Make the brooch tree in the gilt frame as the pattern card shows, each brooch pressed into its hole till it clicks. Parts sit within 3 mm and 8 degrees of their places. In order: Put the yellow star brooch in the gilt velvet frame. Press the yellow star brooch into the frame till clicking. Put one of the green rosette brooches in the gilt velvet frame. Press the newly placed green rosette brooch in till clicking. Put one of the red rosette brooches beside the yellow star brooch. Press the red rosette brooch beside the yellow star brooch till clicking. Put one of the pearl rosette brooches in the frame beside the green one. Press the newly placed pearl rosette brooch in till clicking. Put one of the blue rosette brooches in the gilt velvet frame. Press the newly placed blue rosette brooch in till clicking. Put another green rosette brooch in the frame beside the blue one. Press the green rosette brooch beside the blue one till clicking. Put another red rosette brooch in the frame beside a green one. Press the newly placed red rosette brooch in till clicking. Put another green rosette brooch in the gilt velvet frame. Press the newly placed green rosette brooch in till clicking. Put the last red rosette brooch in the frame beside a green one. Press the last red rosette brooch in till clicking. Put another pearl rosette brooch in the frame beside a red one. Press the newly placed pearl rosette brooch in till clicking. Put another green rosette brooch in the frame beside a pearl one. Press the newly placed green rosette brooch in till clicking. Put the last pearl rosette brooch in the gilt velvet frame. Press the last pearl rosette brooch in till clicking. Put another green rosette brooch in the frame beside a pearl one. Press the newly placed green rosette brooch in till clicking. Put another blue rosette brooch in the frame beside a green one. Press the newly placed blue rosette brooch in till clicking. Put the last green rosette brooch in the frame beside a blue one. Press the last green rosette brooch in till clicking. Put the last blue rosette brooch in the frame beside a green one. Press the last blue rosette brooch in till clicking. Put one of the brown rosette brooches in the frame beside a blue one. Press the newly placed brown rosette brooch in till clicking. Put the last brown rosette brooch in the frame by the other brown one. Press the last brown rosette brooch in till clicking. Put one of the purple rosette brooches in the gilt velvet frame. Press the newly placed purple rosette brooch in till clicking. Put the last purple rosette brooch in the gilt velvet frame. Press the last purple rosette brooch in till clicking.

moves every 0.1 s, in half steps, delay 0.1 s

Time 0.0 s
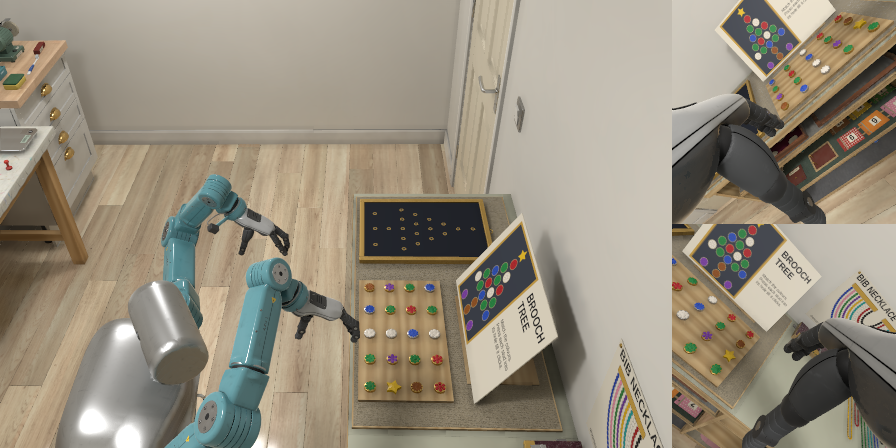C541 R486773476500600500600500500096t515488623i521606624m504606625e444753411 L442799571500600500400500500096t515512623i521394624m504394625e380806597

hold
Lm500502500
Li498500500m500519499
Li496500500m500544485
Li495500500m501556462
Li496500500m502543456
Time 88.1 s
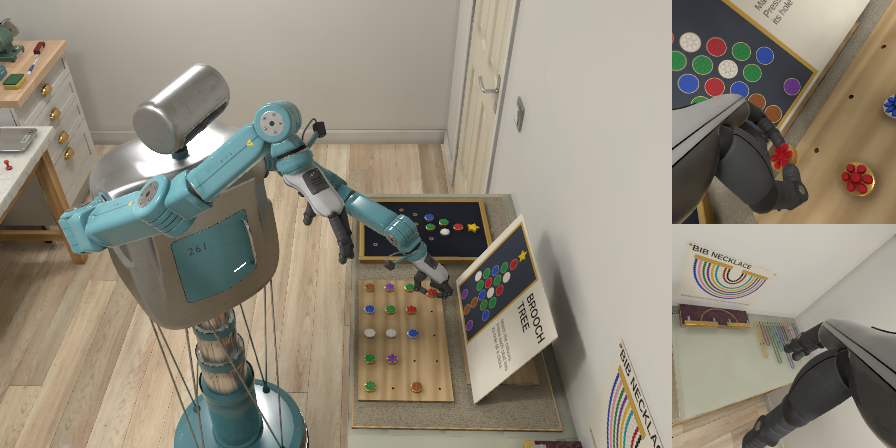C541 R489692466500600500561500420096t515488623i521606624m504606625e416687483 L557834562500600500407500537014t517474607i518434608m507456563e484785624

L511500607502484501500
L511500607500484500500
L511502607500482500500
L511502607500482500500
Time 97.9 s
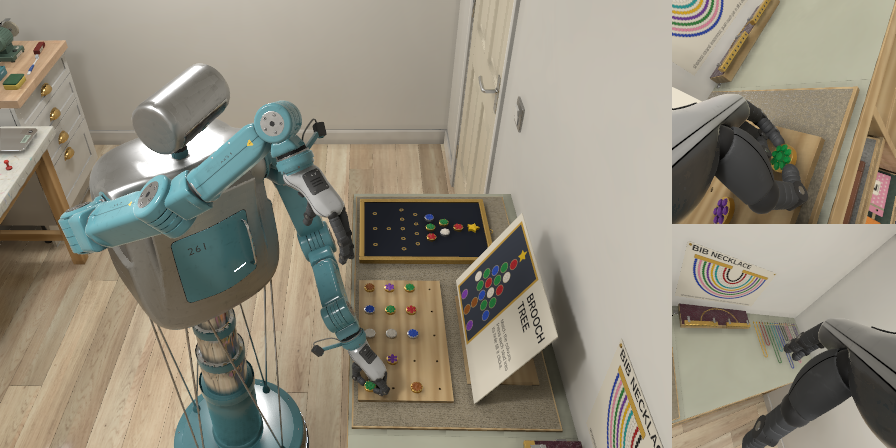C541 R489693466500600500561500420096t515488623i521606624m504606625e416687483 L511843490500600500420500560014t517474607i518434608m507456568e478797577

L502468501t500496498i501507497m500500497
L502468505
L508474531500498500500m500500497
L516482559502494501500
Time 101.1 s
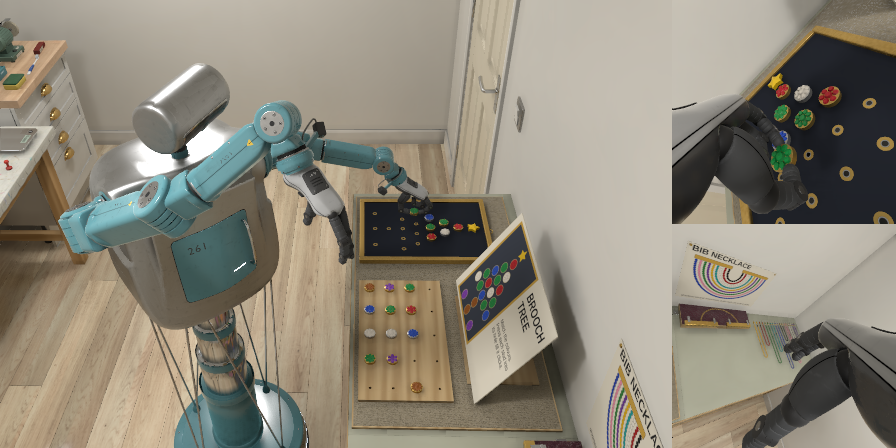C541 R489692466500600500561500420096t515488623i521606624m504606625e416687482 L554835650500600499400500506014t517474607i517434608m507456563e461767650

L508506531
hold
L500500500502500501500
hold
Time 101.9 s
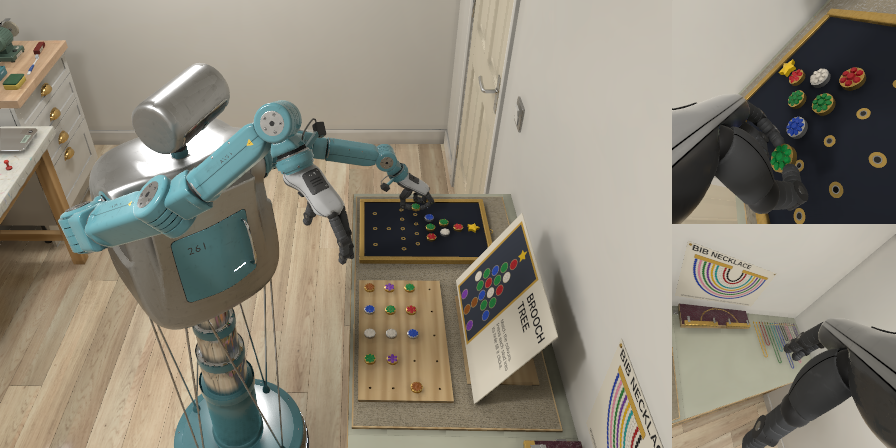C541 R489692466500600500561500420096t515488623i521606624m504606625e416687482 L556837656500600500400500504014t517474607i517434608m507456563e464767650

L500522500
L501518498
L500514500
hold
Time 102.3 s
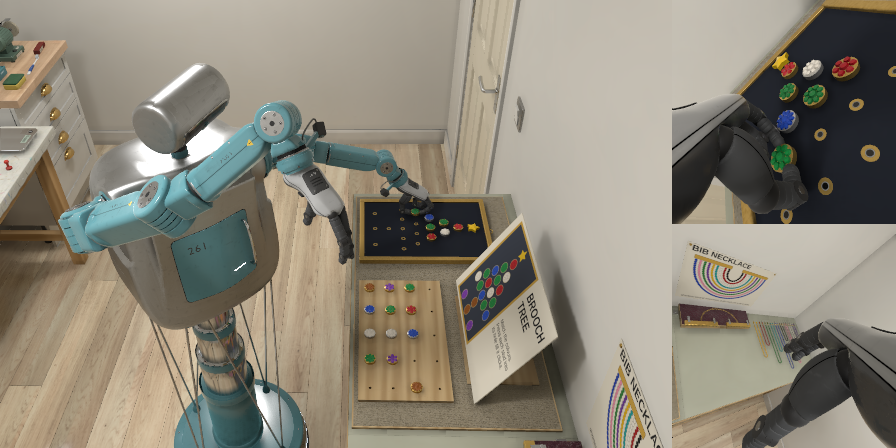C541 R489692466500600500561500420096t515488623i521606624m504606625e416687482 L556842656500600500400500504014t517474607i517434608m507456563e465769648

L498504499
hold
hold
Lt499497499i501505498m500499499
Lt500499499i500502499m500499500
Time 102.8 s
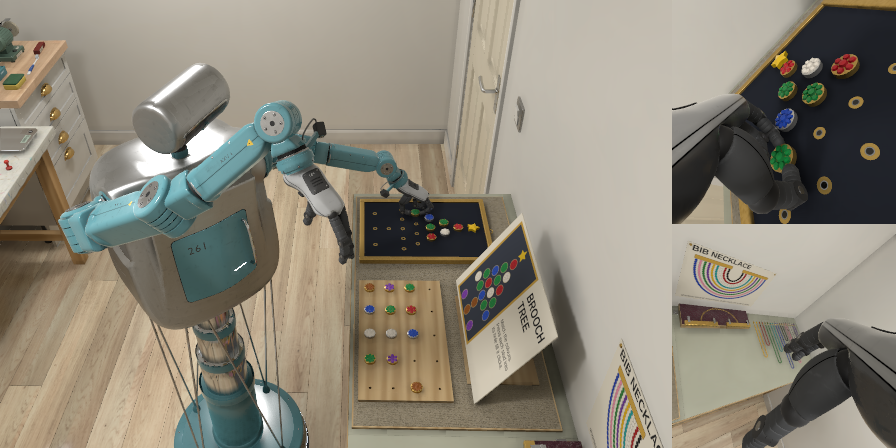C541 R489692466500600500561500420096t515488623i521606624m504606625e416687482 L556842656500600500400500504014t517474607i517434608m507456563e465769648

Lt500501500i500499500m500501500
Li500499500m500501501
Lt500503500i500498500
Lt500503500i500498500
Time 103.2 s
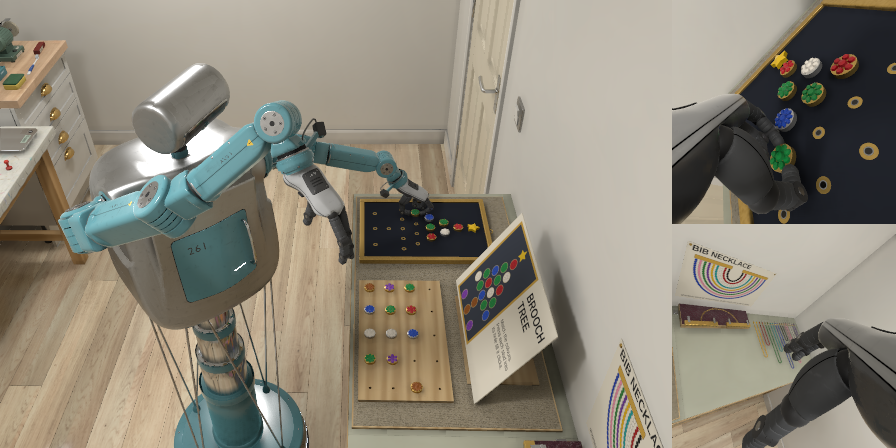C541 R489693466500600500561500420096t515488623i521606624m504606625e416687482 L555842656500600500400500504016t517475607i517432608m507456563e465770648

Lt499506500i499494500m500500502
Lt500503500m500500506
Li500497500
Lm500500506
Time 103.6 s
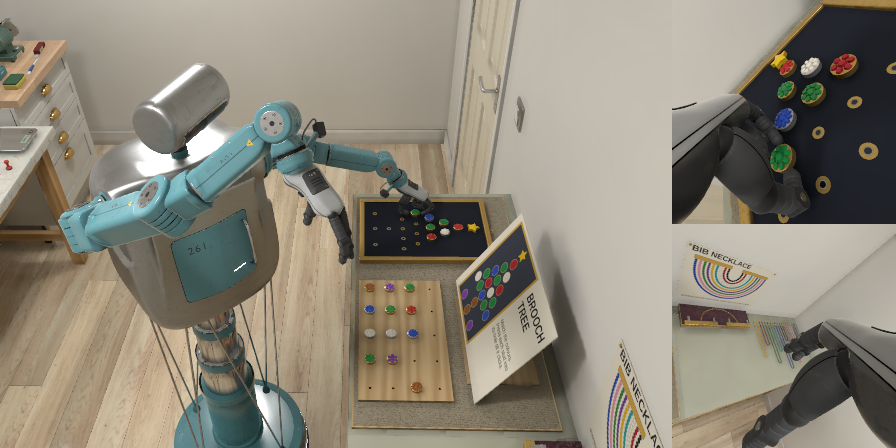C541 R489692466500600500561500420096t515488623i521606624m504606625e416687482 L555842656500600500400500504023t516480607i516427608m507456566e465770648

L500498500m500500505
L500492500
L497484501m500500503
L485480505
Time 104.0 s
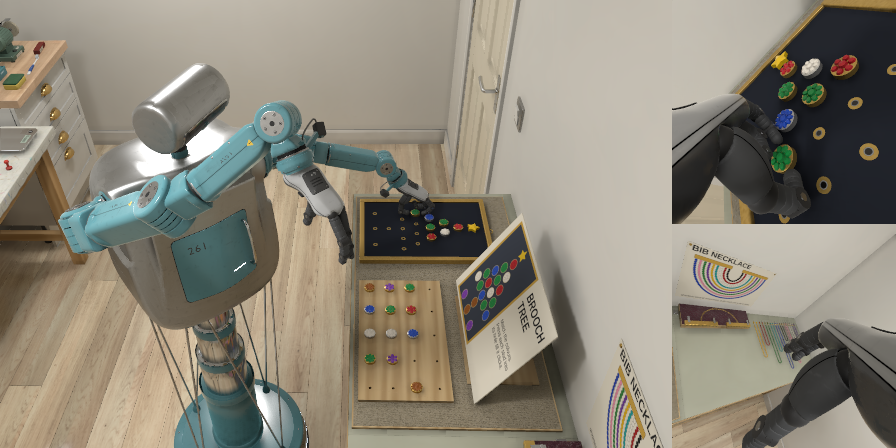C541 R489693466500600500561500420096t515488623i521606624m504606625e416687482 L555842656500600500400500504023t517479607i517427608m507457573e465769648

L472482507
L473490505
L480502503
L490516503
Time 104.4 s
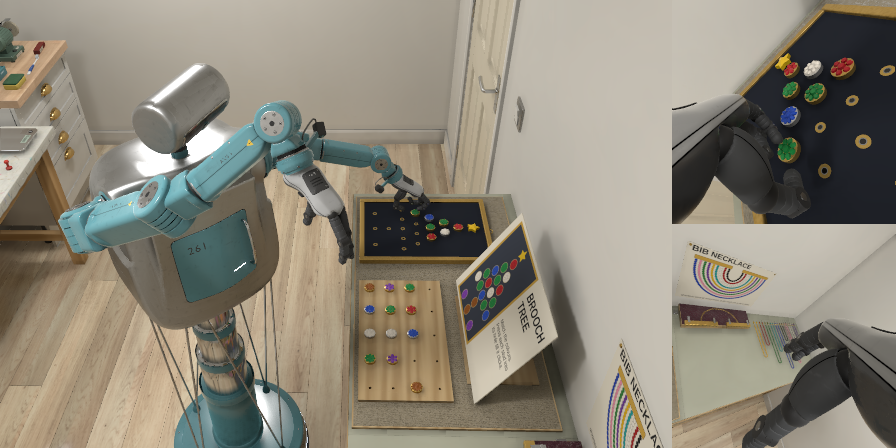C541 R489692466500600500561500420096t515488623i521606624m504606625e416687482 L551838657500600500400500504023t517479607i517427608m507457574e460767650

L497526501
L498526499
L496526500i499498502
L494526500
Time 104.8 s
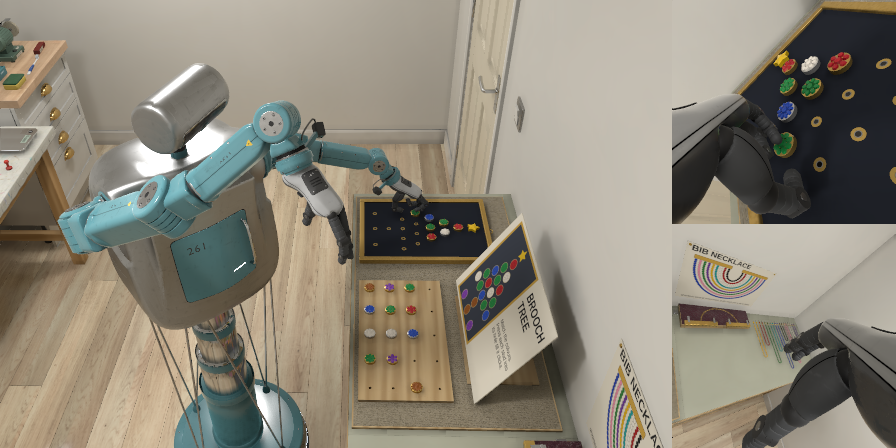C541 R489692465500600500561500420096t515488623i521606624m504606625e416687482 L550840657502600500400502504022t517479607i517429605m507457574e459769650

Li499497504
Li499496505
Li498495506
L493518502
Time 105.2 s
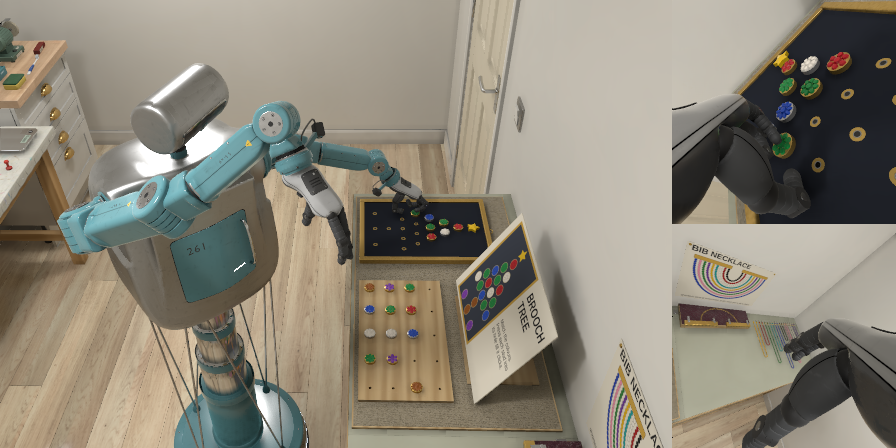C541 R489693465500600500561500420096t515488623i521606624m504606625e416687482 L551841657503600500400503504022t517479607i517429604m507457574e459769649

L493500502i498494507
L494482498
L496474477500504504500i498495505
L496470447499510502500i500499500e485504499
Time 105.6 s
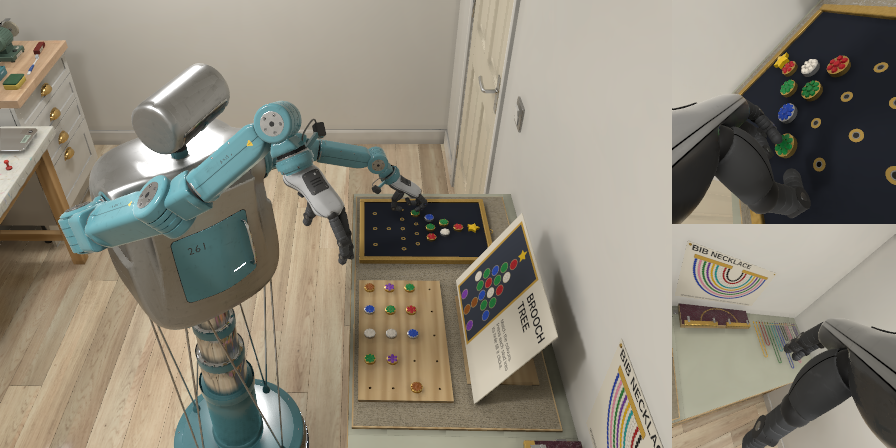C541 R489693466500600500561500420096t515488623i521606624m504606625e416687482 L550838656500600500400501505024t517479607i516424611m507457574e458768650

L494476419500514500500i501503497e482524485
L493486399500516500500e485526482
L493496393499518502500e495520485
L493500393499518502500i500501499
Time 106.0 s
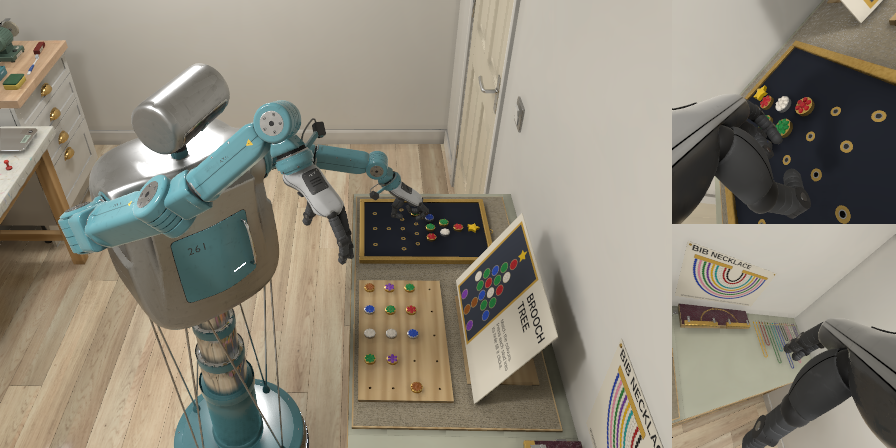C541 R489692466500600500561500420096t515488623i521606624m504606625e416687483 L548834638500600500401500515023t517479607i516426608m507457574e455771648

L494500391500518500500
L492500390500518500500
L492500390500518500500
L491500392497518501500
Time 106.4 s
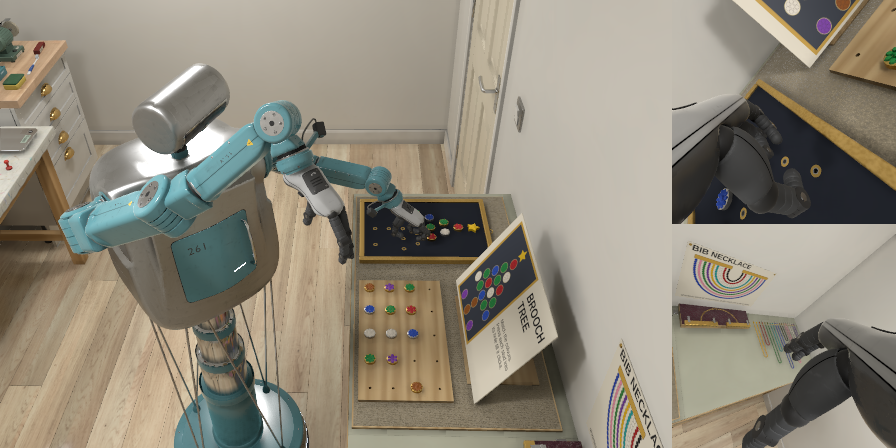C541 R489692466500600500561500420096t515488623i521606624m504606625e416687483 L547834614500600501404500528023t517479607i516427608m507457574e456776644

L491500392497518501500
L491500392500518500500
L494500391500518500500
L494500391500518500500
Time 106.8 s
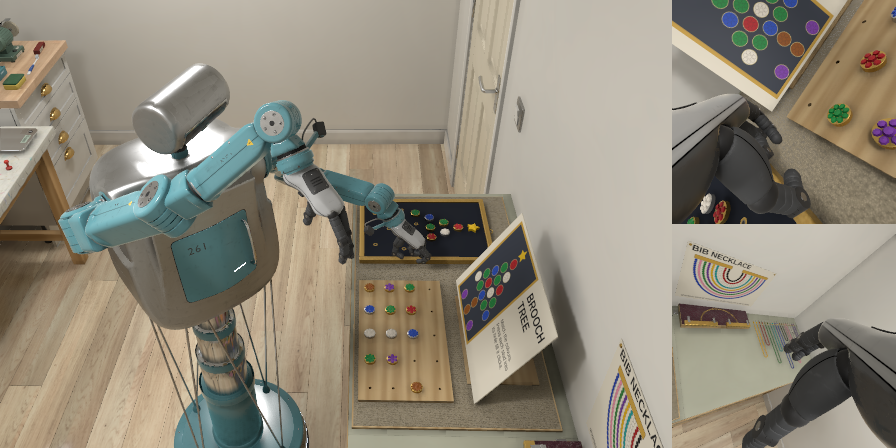C541 R489692466500600500561500420096t515488623i521606624m504606625e416687483 L545834591500600501409500541023t517479607i516427608m507457574e460782638

L491500392498518499500
L491500392497518501500
L492506395499518502500
L493514399500518500500
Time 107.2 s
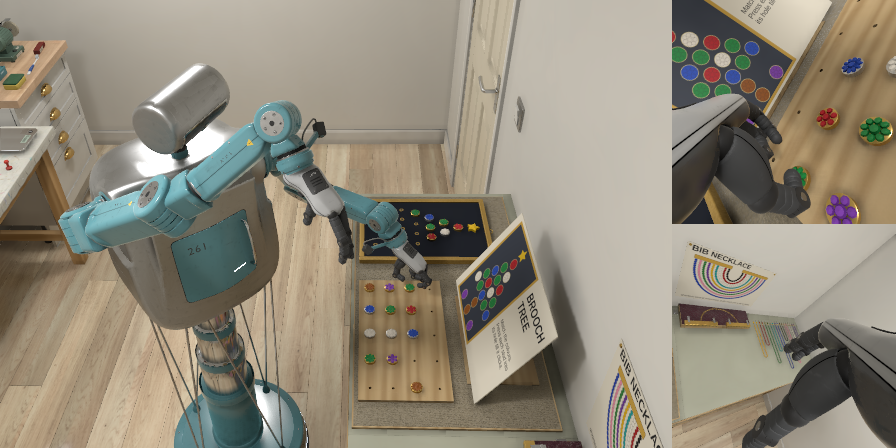C541 R489692466500600500561500420096t515488623i521606624m504606625e416687483 L543834567500600500415500553023t517479607i516427608m507457574e468787629

L495522423498514499500
L496526454498510499500
L498518478
L498506493500502500500
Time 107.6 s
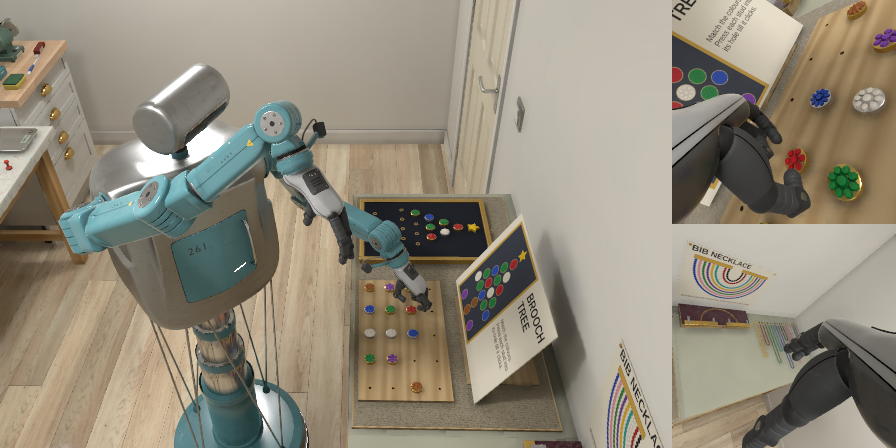C541 R489693466500600500561500420096t515488623i521606624m504606625e416687483 L542839553500600500420500560023t517479607i516427608m507457574e473791620

hold
hold
L501520503t500497500i500503500
L503536503t501495500i501505500
L502530501i501505500
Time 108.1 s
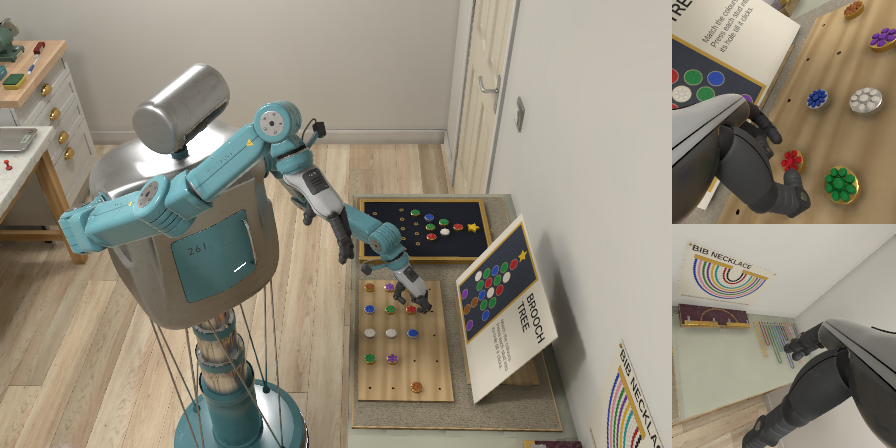C541 R489692466500600500561500420096t515488623i521606624m504606625e416687483 L543842553500600500421500561021t517478607i517428608m507457574e473792619

L500514500i501505500
L500506500t500498500i500505500
Lt499503500i500505500
Lt499502500i500501500
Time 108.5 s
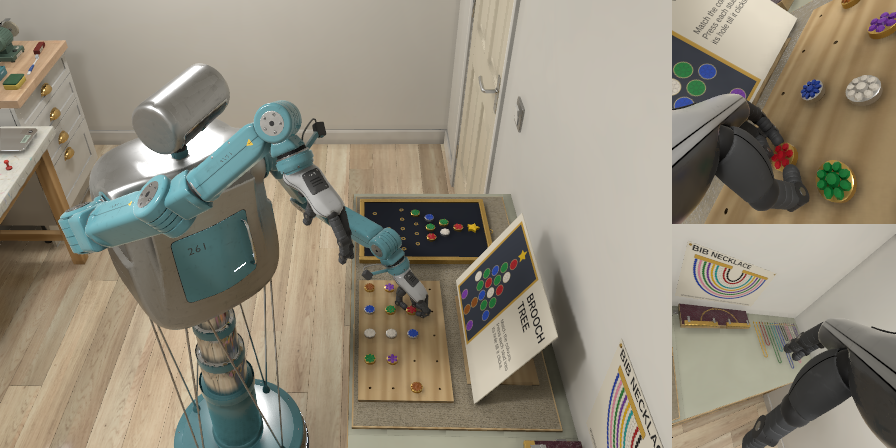C541 R489692466500600500561500420096t515488623i521606624m504606625e416687483 L543844553500600500420500561016t517475607i517433608m507457574e473792619

Lt500499499i500502499m500500499
Lt500495498i500503498m500500497
Lt501494499i501504499
Lt501494499i501505499m500500497
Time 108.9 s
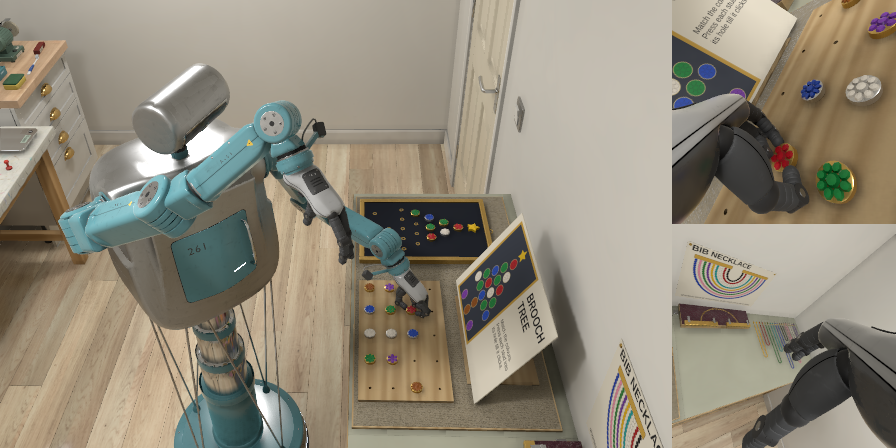C541 R489693466500600500561500420096t515488623i521606624m504606625e416687483 L543844553500600500420500561015t517475606i517434607m507457573e473792619

L497496501m500500497
L497488501i501506499m500500497
L500476500i501506498m500500497
L500470500
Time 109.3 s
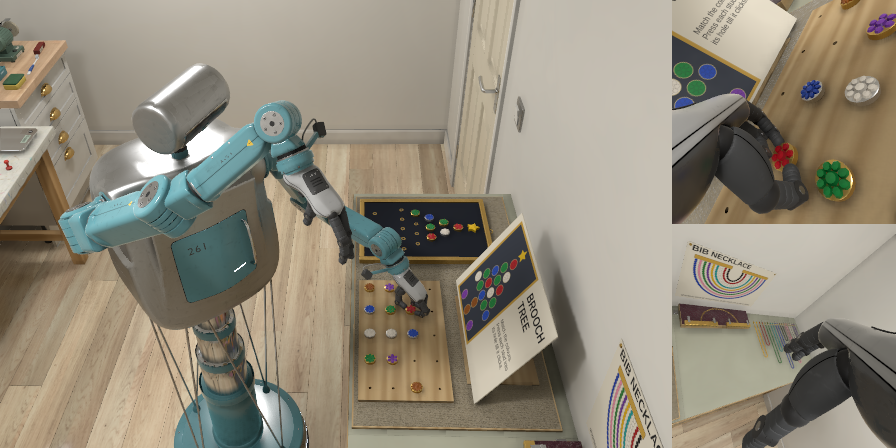C541 R489693466500600500561500420096t515488623i521606624m504606625e416687483 L543843553500600500421500561014t518474607i518434608m507456569e473792619

L500468500t500495498m500500497
L502468505500498500500
L507474528500494500500
L507482556500490500500m500500497
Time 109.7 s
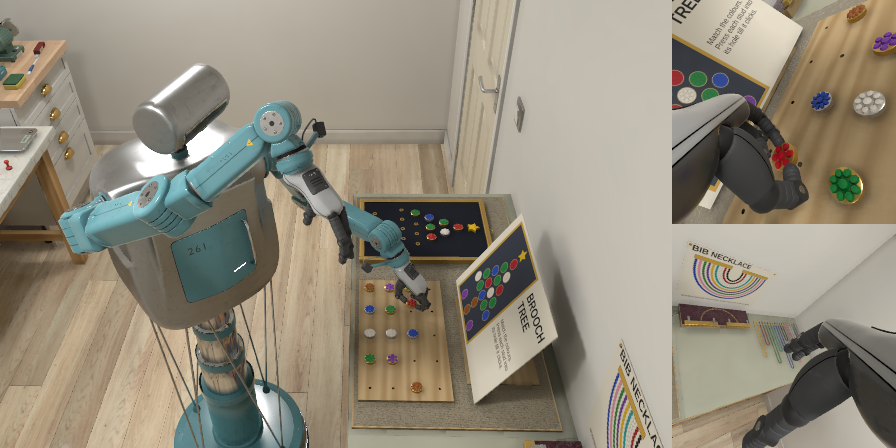C541 R489692466500600500561500420096t515488623i521606624m504606625e416687483 L543837553500600500420500560014t518474607i518434608m507456566e474791621

L510490583500484500500
L515496597500480500500
L515500604500480500500m500499499
L514500606500480500500
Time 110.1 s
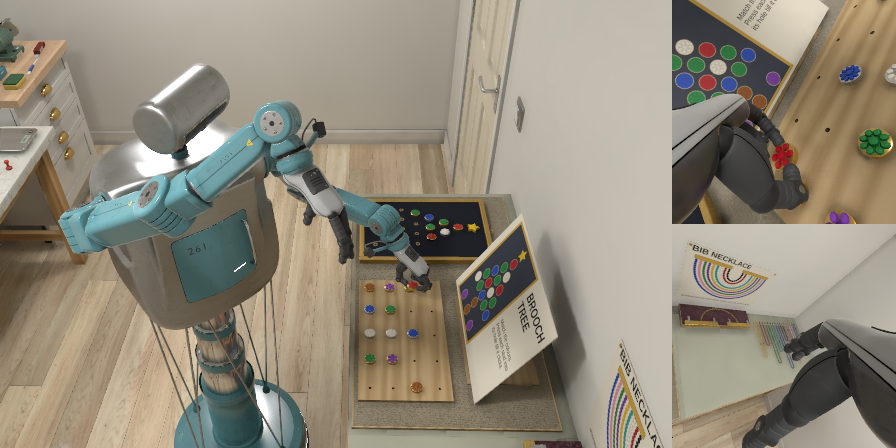C541 R489692466500600500561500420096t515488623i521606624m504606625e416687483 L545834569500600500414500551014t518474607i518434608m507456563e469787629

L514500606500480500500
L514500606502480501500
L515500604502480501500
L516502604500480500500
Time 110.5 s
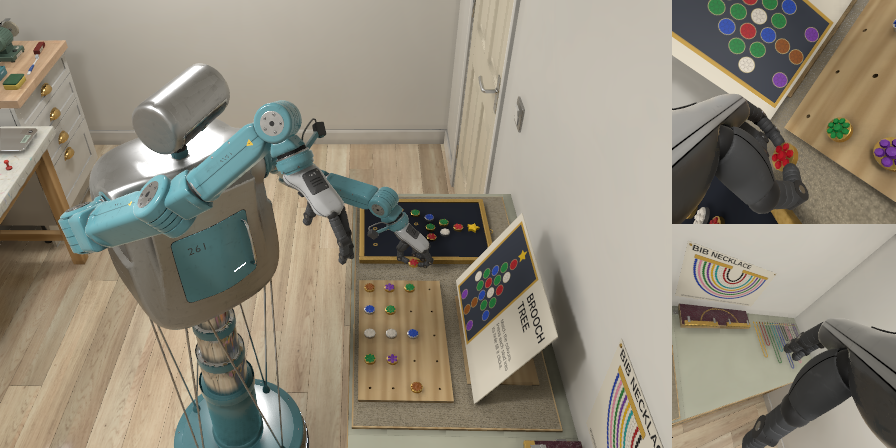C541 R489692466500600500561500420096t515488623i521606624m504606625e416687483 L548834592500600500407500538014t518474607i518434608m507455563e463782637

L514502606500480500500e482484519
L514500606500480500500
L515500604502480501500
L515500604502480501500
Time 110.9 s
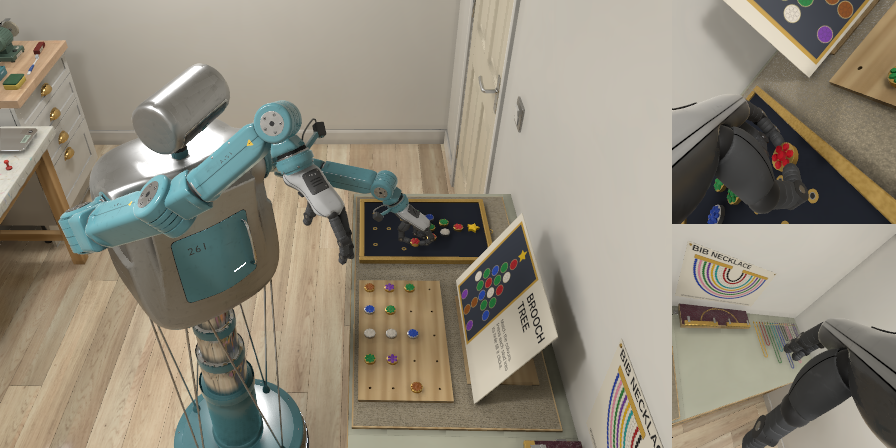C541 R489693466500600500561500420096t515488623i521606624m504606625e416687483 L551834615500600499403500524014t518474607i518434608m507455563e459778642

L515502604501480498500
L514502599501480498500
L511504579502484501500
L508506554502490501500
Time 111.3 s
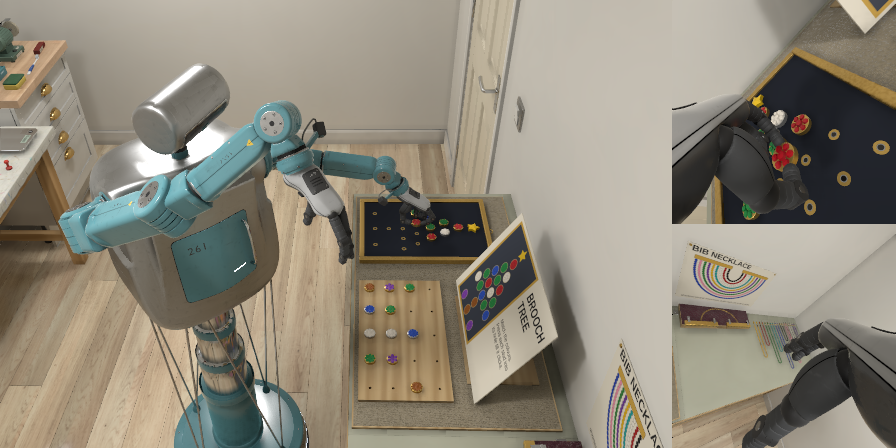C541 R489692466500600500561500420096t515488623i521606624m504606625e416687483 L554834637500600499400500509014t518474607i518434608m507455563e460774646

L505506527
L501502509501498498500
hold
hold
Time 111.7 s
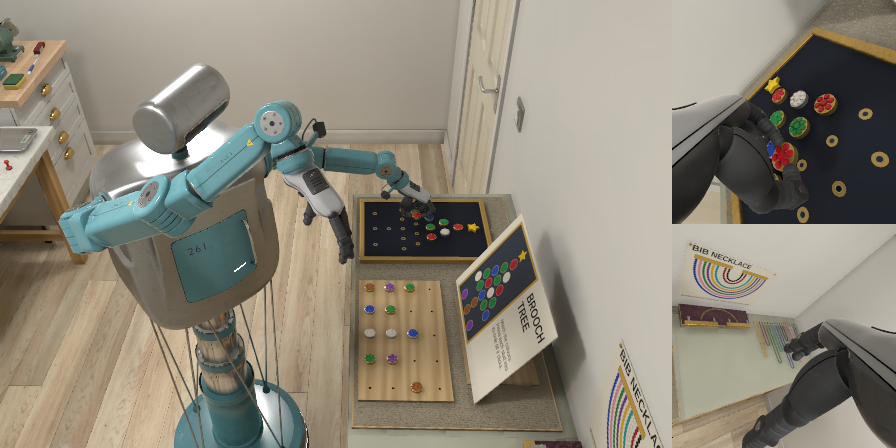C541 R489692466500600500561500420096t515488623i521606624m504606625e416687483 L555835645500600500400500504014t518474607i518434608m507455563e461773646

L501512498
L501526498
L500528500
L498522499
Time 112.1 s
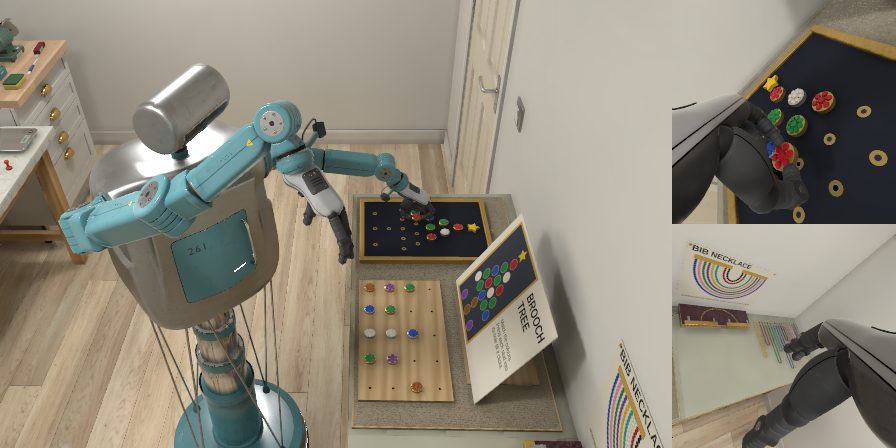C541 R489692466500600500561500420096t515488623i521606624m504606625e416687483 L555838645500600500400500504014t518474607i518434608m507455563e461774645

L498516499
L500514500
hold
hold
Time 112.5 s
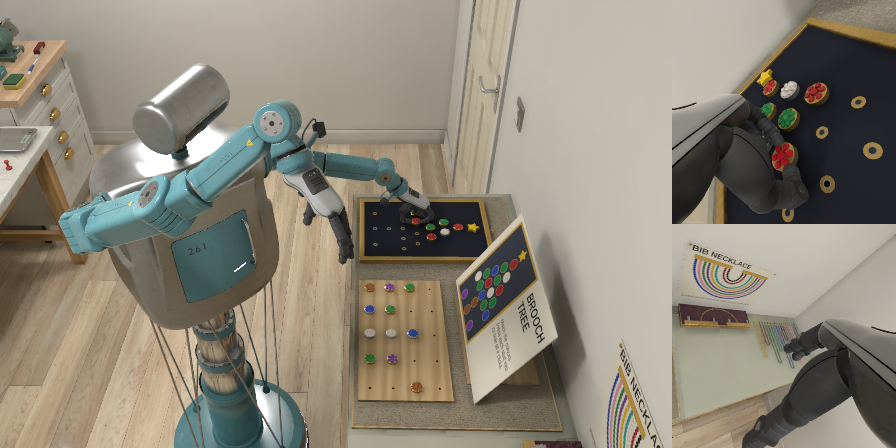C541 R489692466500600500561500420096t515488623i521606624m504606625e416687483 L555842645500600500400500504014t518474607i518434608m507455563e462776644

hold
Lt500496499i500505498
Lt500499499i500502499
Lt500501500i500499500
Lt500502500
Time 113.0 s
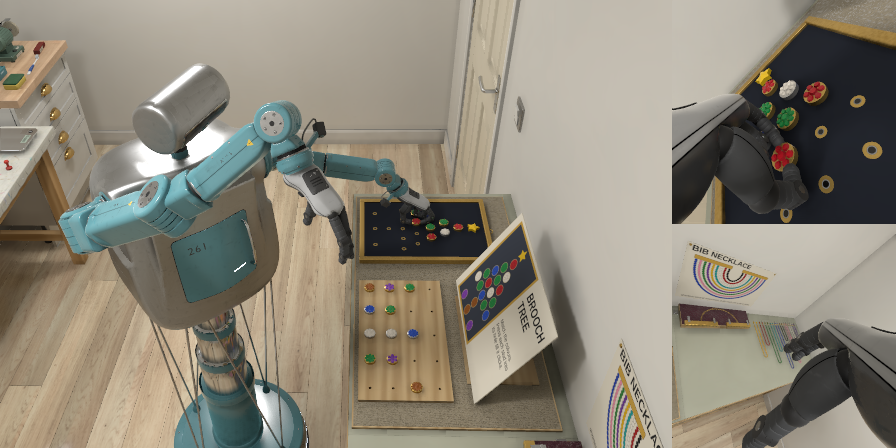C541 R489692466500600500561500420096t515488623i521606624m504606625e416687483 L555842645500600500400500504014t518474607i517434608m507455563e462776644

Lt500503500i500498500
Lt500503500i500498500
Lt499505500i499494500m500500502
Lt499503500i499495500m500501506
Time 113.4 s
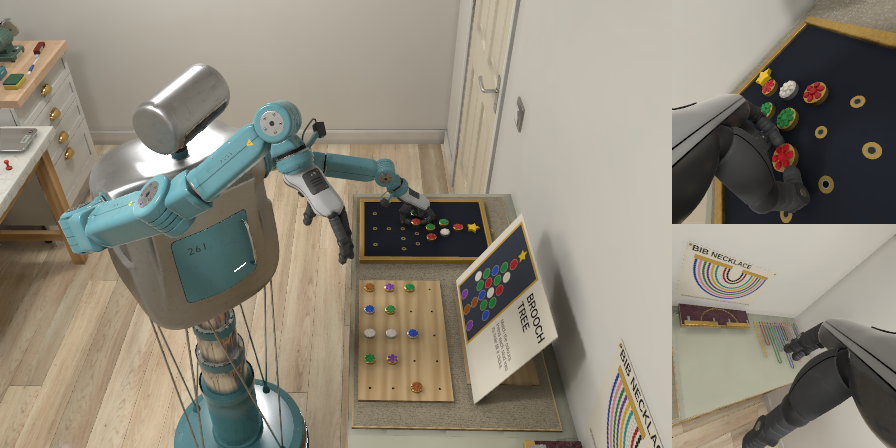C541 R489692466500600500561500420096t515488623i521606624m504606625e416687483 L555842645500600500400500504018t518477607i517431608m507455563e462776644

hold
Lm500500506
Lm500500506
L500492500
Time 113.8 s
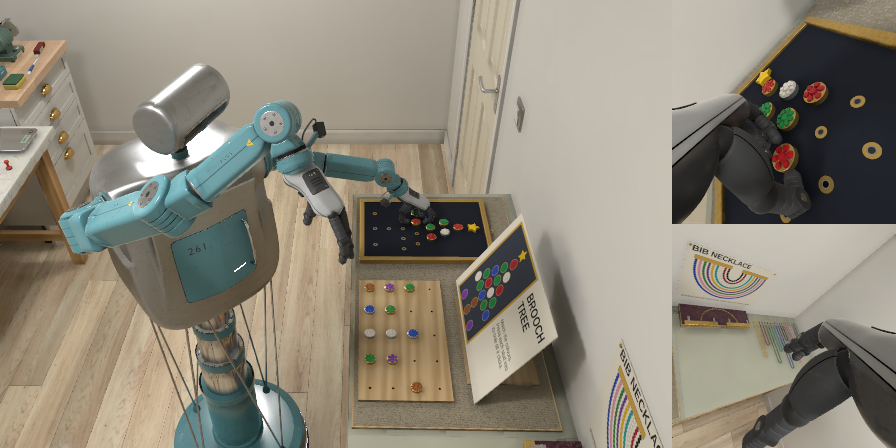C541 R489692466500600500561500420096t515488623i521606624m504606625e416687483 L555842645500600500400500504023t517480607i516427608m507456569e462776644

L497484501m499500504
L484480503
L471484504
L471492504
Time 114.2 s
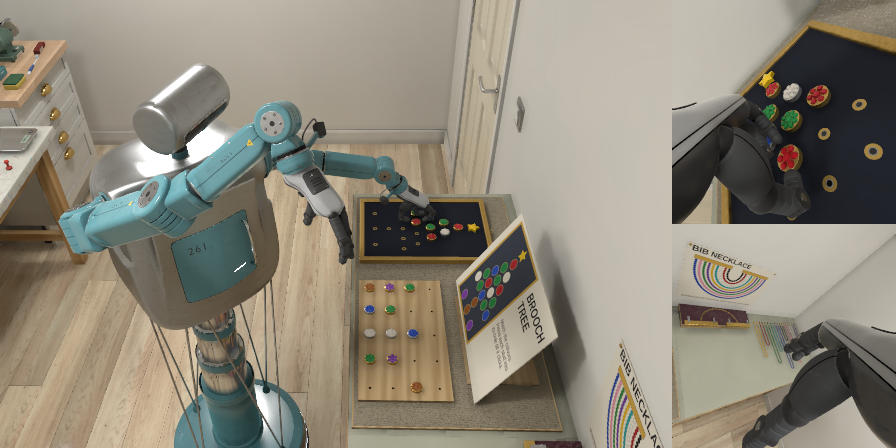C541 R489693466500600500561500420096t515488623i521606624m504606625e416687483 L554839645500600500400500504023t517480607i516426608m506456574e460775645

L480502501
L489514500
L497524501
L498526499
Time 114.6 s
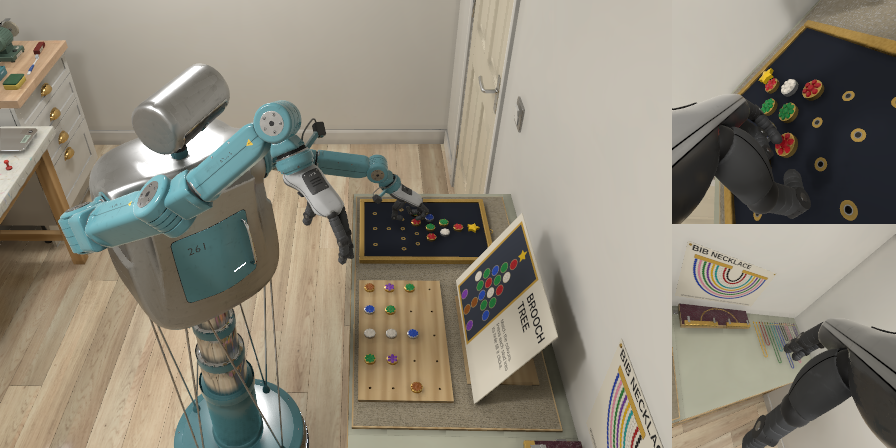C541 R489692466500600500561500420096t515488623i521606624m504606625e416687483 L549839645501600500400501504023t517480607i516427608m506456574e455774646

L496528500
hold
Li499497504
Li499497505
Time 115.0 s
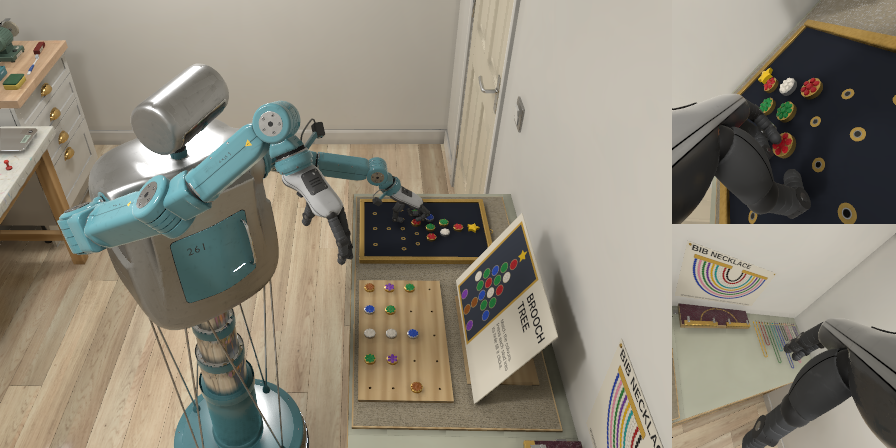C541 R489692465500600500561500420096t515488623i521606624m504606625e416687483 L550841645502600500400502504022t517480607i517429604m506456574e456775645

Li499496506
L494518500
L494502500i498495507
L493484497
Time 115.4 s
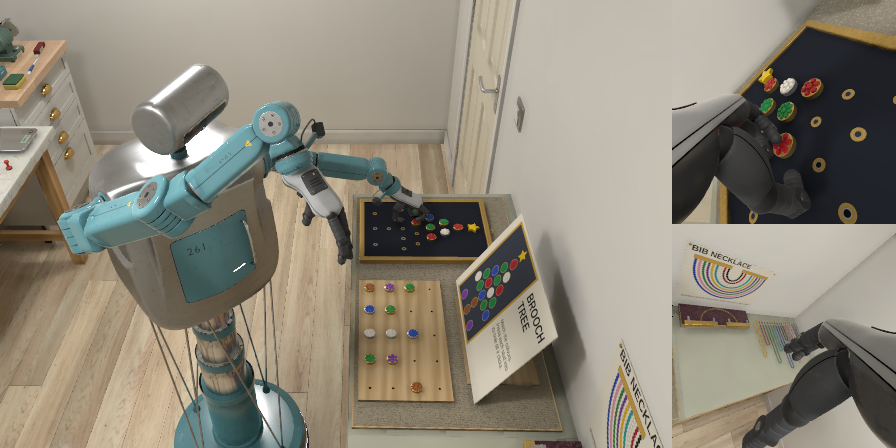C541 R489693465500600500561500420096t515488623i521606624m504606625e416687483 L550841645503600500400503504022t516480607i517429605m506456574e456775645

L492474476500504504500i499495505
L491470450501508503500i500498501
L484476422499512502500i501502497
L481486403499516502500i501503496
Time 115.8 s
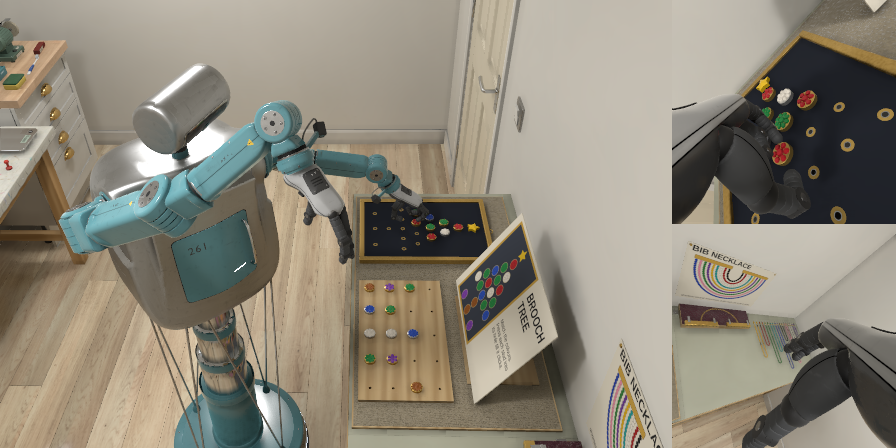C541 R489692466500600500561500420096t515488623i521606624m504606625e416687483 L548835638500600500400500508025t517480607i516424611m506456574e453775645

L480496394500516500500
L480500394500516500500
L480500394500516500500
L478500394499516502500
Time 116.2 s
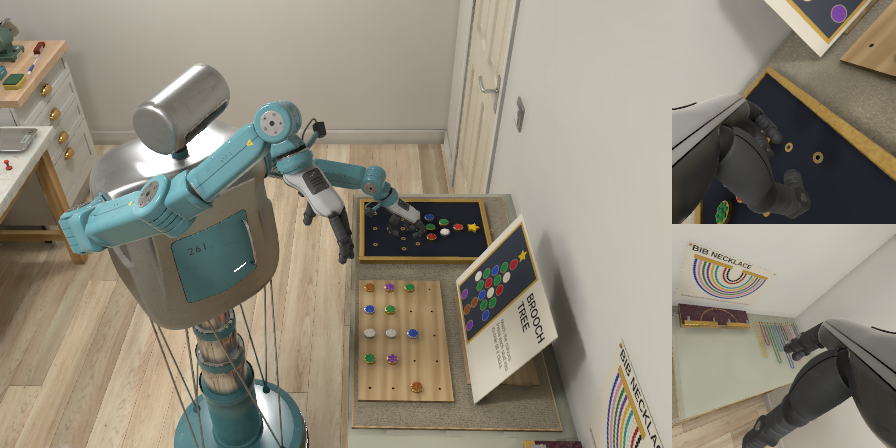C541 R489692466500600500561500420096t515488623i521606624m504606625e416687483 L544834618500600500402500518024t517480607i517427608m506456574e451778642

L480500394497516501500
L480500394498518499500
L480500394500518500500
L480500394500516500500
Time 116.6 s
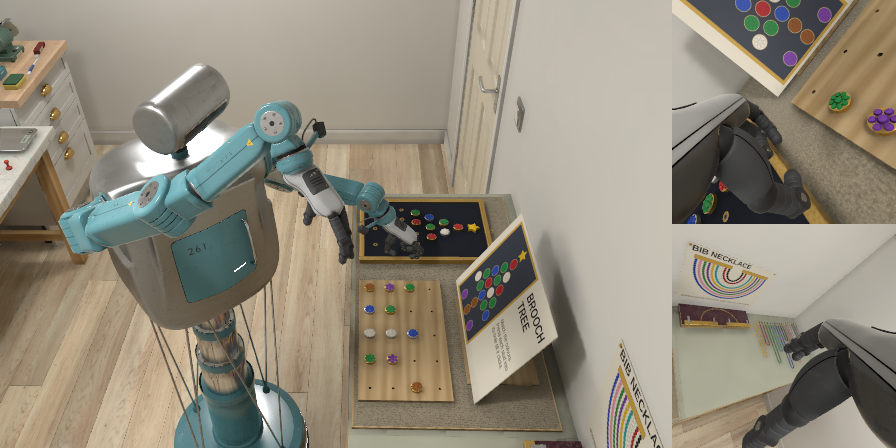C541 R489692466500600500561500420096t515488623i521606624m504606625e416687483 L540834595500600500405500530023t517480607i517427608m506456574e452784636

L480500394500516500500
L480500394499516502500
L480500394499516502500
L480500394500516500500
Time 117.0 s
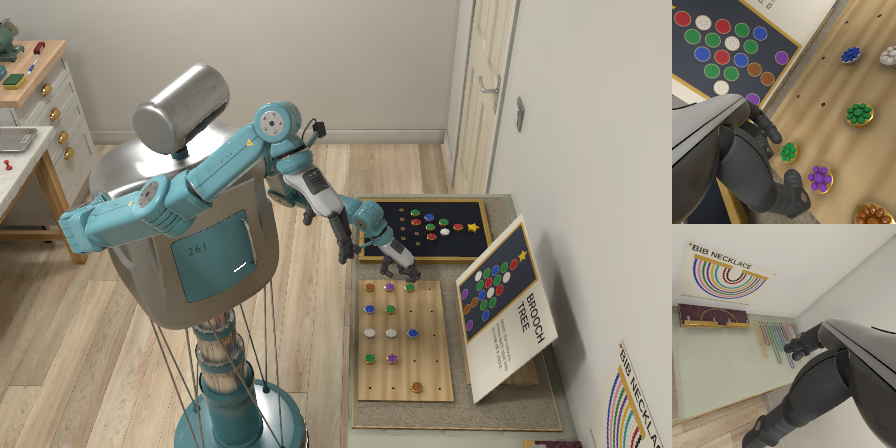C541 R489692466500600500561500420096t515488623i521606624m504606625e416687483 L535834572500600500409500542023t517480607i517427608m506456574e456791627

L478500394498516499500
L478500394498516499500
L479506396499516502500
L481514403500516500500
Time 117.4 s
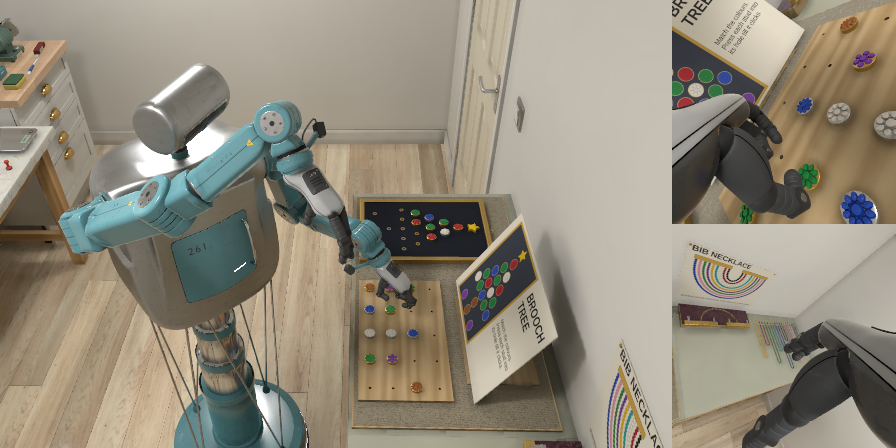C541 R489692466500600500561500420096t515488623i521606624m504606625e416687483 L531834549500600500415500552023t517480607i517427608m506456574e461796615

L487524427500512500500
L490526453498508499500
L495518479
hold
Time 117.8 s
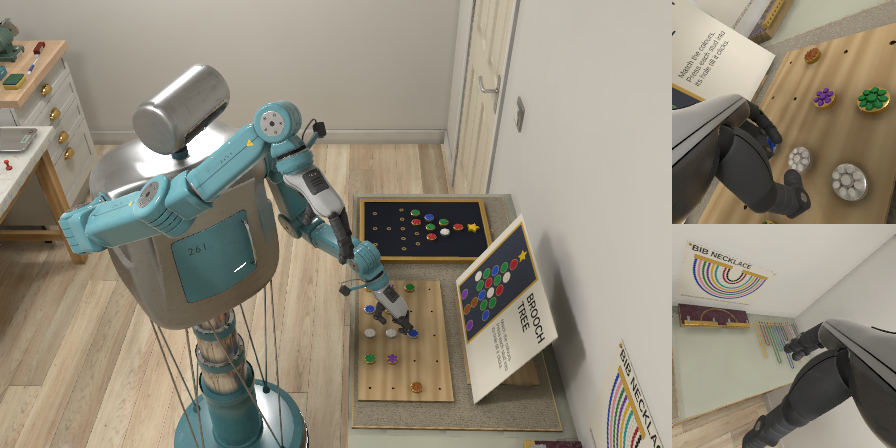C541 R489693465500600500561500420096t515488623i521606624m504606625e416687483 L528838533500600501420500560023t517480607i517427608m506456574e464799604

L500500500499502502500
hold
L500500500500500500500
hold
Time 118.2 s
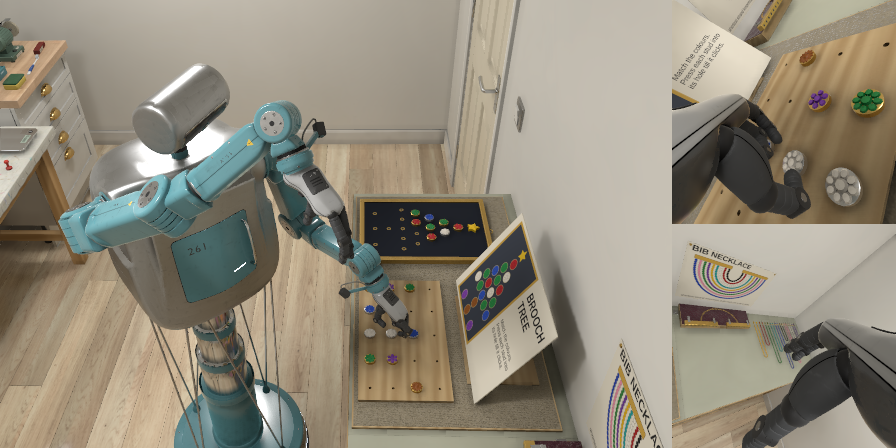C541 R489692466500600500561500420096t515488623i521606624m504606625e416687483 L527839532500600500420500561023t517480607i517427608m506456574e465799604

hold
L499518502t500499500i500503500
L499536504t500497500i500505500
L499530502
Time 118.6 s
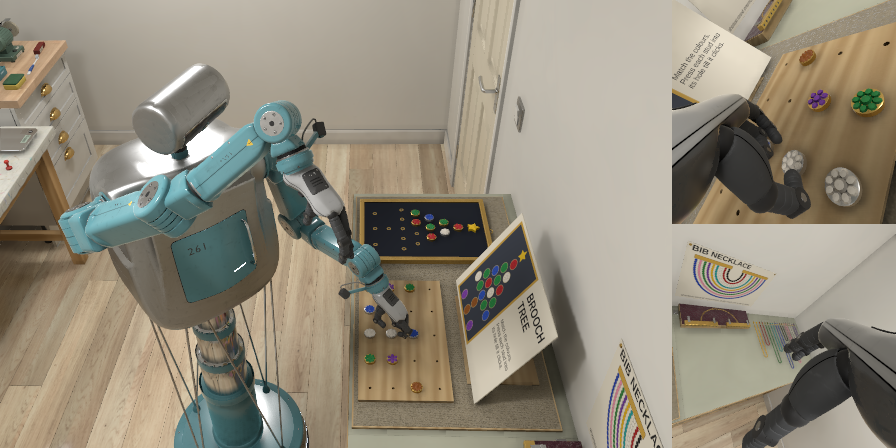C541 R489692466500600500561500420096t515488623i521606624m504606625e416687483 L527841532500600500420500560023t517480607i517427608m506456574e464799604

L500516500t501496500i501505500
Li501505500
Lt501497500
Lt500497500i500505500
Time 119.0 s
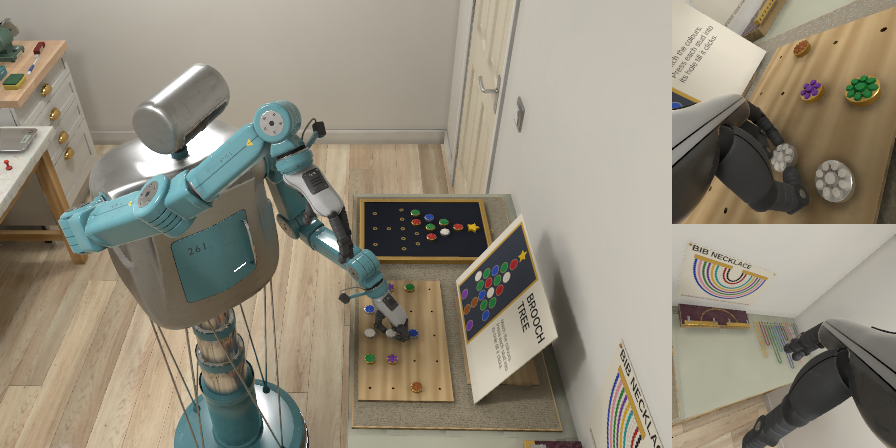C541 R489692466500600500561500420096t515488623i521606624m504606625e416687483 L527844532500600500420500560017t517476607i517432607m506456574e464799604

Lt500500499i500501500
Lt500498499i500503499m500500498
Lt501496498i501504498m501500497
L497504501i501505498
L497496501t500495499i501506499m500500497
L497488501m500500497
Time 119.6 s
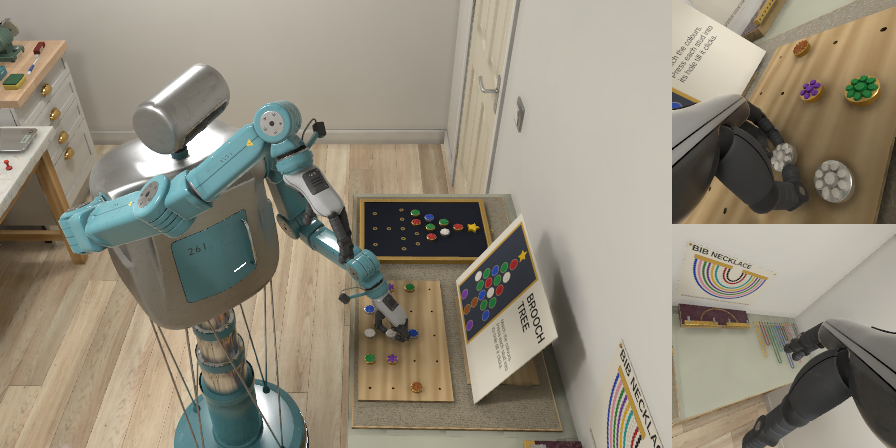C541 R489693466500600500561500420096t515488623i521606624m504606625e416687483 L527844532500600500420500560014t517474606i518434607m506456572e463799604

L500476500i501507498m500500497
L500468500m500500497
L500466500
L502468505m500500497
